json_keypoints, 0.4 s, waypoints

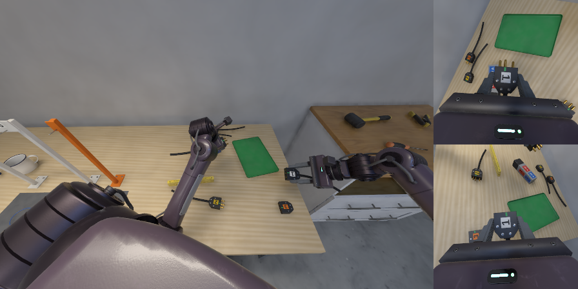R 552 -80 997, -5 73 -68, 88 36 32, 50. L 540 254 1025, 57 -3 -82, -54 -77 -34, 49. Base. Head 29 47. Camera 126 38 1511, 60 33 -73, 49 -87 0
{"right": {"points": [557.6, -167.6, 1078.5, 521.6, -92.5, 985.3, 582.5, -67.6, 1007.9]}, "left": {"points": [471.9, 258.0, 1123.3, 521.4, 227.8, 1012.7, 558.7, 280.9, 1036.5]}, "base": [0.0, 0.0, 0.000], "head": [0.508, 0.816]}

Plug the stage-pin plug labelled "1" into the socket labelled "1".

{"right": {"points": [595.9, -60.7, 1098.7, 561.7, 18.5, 1010.1, 606.8, 46.3, 1037.7]}, "left": {"points": [443.6, 151.6, 1137.1, 490.4, 121.3, 1026.8, 534.9, 149.7, 1053.8]}, "base": [0.0, -0.1, 0.000], "head": [0.507, 0.816]}
